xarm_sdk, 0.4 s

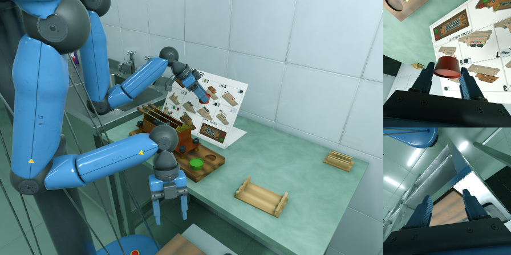R 265 -260 109, 2 -27 -96, 100 8 0, 63. L 460 254 228, 62 -2 -78, 7 100 2, 52. Base. Camera 239 -783 704, 14 85 -51, 99 -16 0
right.set_servo_cartesian([265.3, -260.1, 108.6, -179.9, 15.4, 94.5])
right.set_gripper_position(566)
left.set_servo_cartesian([459.9, 253.8, 228.0, 178.4, 38.7, 175.2])
left.set_gripper_position(473)
base.move(0.0, 0.0, 0.0)

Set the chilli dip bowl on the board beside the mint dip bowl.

right.set_servo_cartesian([265.2, -260.0, 108.5, -179.9, 15.4, 94.4])
left.set_servo_cartesian([459.1, 166.5, 175.9, 179.1, 39.5, 176.7])
left.set_gripper_position(443)
base.move(0.1, 0.1, 0.0)
